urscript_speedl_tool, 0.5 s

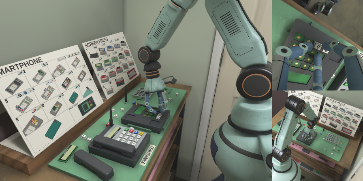R 112 459 806, 20 95 -25, -39 -16 -91, 23, tips 0 -20 147, 17 9 147, -17 10 147. Base. Camera 526, 1 41 91, 100 -2 0

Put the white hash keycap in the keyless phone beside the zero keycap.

speedl(in_tool([0.019, -0.139, -0.043, 0.05, -0.16, 0.74]), a=5)
rq_move(214)
set_thumb([0.000, 0.000, 0.000])
set_index([0.000, 0.000, 0.000])
set_middle([0.000, 0.000, 0.000])
set_base([0.000, 0.000, 0.000])
